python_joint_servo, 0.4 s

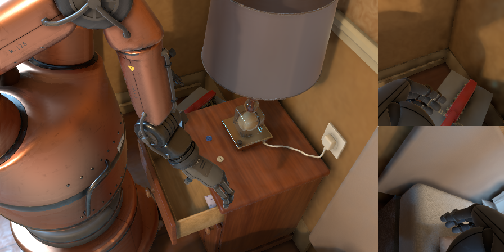R joints -42 67 -19 120 37 -32 -4, 429 27 821, 0 0 -100, 100 0 0, 81, tips 13 -10 103, 18 89 104, 3 90 105, -11 90 102. L joints 101 87 14 88 -19 -44 62, 119 553 562, 73 16 -66, 56 -69 46, 41, tips 13 -18 104, 17 -73 107, 4 -70 105, -10 -73 102. Torso joints 158. Camera 552 -374 1550, -25 58 -77, 92 40 0
right.servo_j([-0.739, 1.178, -0.331, 2.087, 0.640, -0.561, -0.076])
right.gripper.move(0.081)
right.move_thumb(0.013, -0.010, 0.103)
right.move_index(0.018, 0.089, 0.104)
right.move_middle(0.003, 0.090, 0.105)
right.move_ring(-0.011, 0.090, 0.102)
left.servo_j([1.764, 1.517, 0.251, 1.531, -0.330, -0.774, 1.088])
left.gripper.move(0.041)
left.move_thumb(0.013, -0.018, 0.104)
left.move_index(0.017, -0.073, 0.107)
left.move_middle(0.004, -0.070, 0.105)
left.move_ring(-0.010, -0.073, 0.102)
torso.move(0.158)

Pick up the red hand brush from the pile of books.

left.servo_j([1.799, 1.685, 0.385, 1.433, -0.134, -0.929, 1.210])
left.gripper.move(0.046)
left.move_thumb(0.012, -0.011, 0.105)
left.move_index(0.017, -0.068, 0.105)
left.move_middle(0.004, -0.068, 0.106)
left.move_ring(-0.010, -0.068, 0.102)
